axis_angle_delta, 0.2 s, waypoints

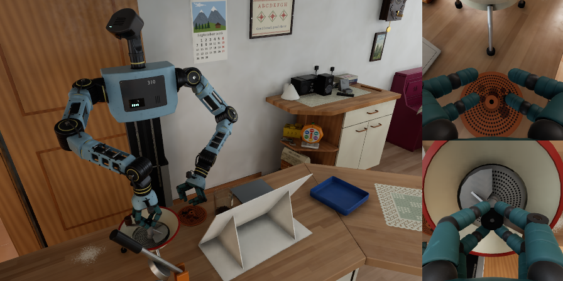R 555 -123 1054, 0 0 -100, 9 -100 0, 4, tips 19 -10 130, 19 10 130, -19 10 130, -19 -11 130. L 439 55 980, 39 -64 -66, -85 -52 0, 32, tips 19 25 109, 19 -24 109, -19 -24 109, -19 25 109. Base. Camera 1368 -198 1765, -83 34 -45, 40 92 -4

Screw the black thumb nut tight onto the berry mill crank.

right position: 0.0 0.0 0.0; rotation: 0.00 0.00 -1.00 26.5; gripper: 0.0; thumb: 0.0 0.5 -0.2; index: 0.1 -0.9 -0.4; middle: 0.1 -1.0 -0.5; ring: 0.0 1.0 -0.4
left position: 0.0 0.0 0.0; gripper: 3.2; thumb: 0.0 0.0 0.0; index: 0.0 0.0 -0.1; middle: 0.0 0.0 0.0; ring: 0.0 0.0 0.0
base: 0.0 0.0 0.0
